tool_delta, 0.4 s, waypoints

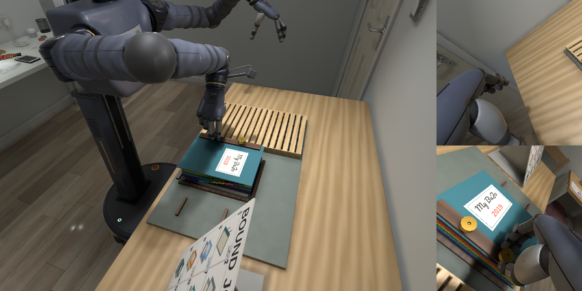R -12 482 614, 0 100 0, -21 0 -98, 16, tips 15 31 124, 23 63 125, 6 61 125, -10 43 56, -22 42 51. L 189 329 1038, 0 100 0, -96 0 29, 96, tips 15 12 123, 21 -106 124, 4 -106 125, -12 -107 122, -28 -104 102. Base. Camera 578, -1 65 76, 100 2 0

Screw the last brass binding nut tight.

R502500500500500511485t504524491i498488496m500489495r500500500l500500500 L500499500 B500500500
